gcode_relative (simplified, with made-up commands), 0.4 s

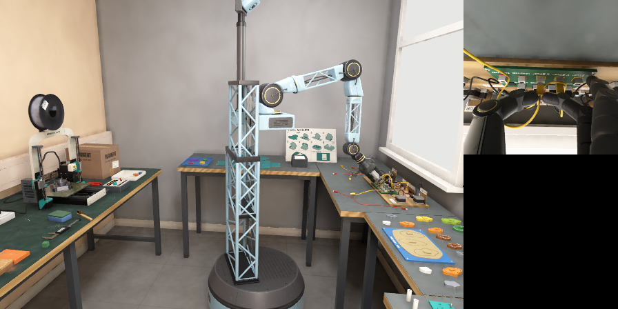R 751 -119 58, 66 -21 -72, 32 95 2, 6, tips 0 -17 159, 30 95 177, 0 12 161, -30 95 177. Base. Camera -506 -1774 635, 19 96 -21, 98 -19 0

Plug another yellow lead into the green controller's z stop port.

G91 G1 X-0.2 Y0.5 Z-2.7 A0.0 B0.0 C0.0 S0.0
M100 (thumb) 0.0 1.0 -0.5
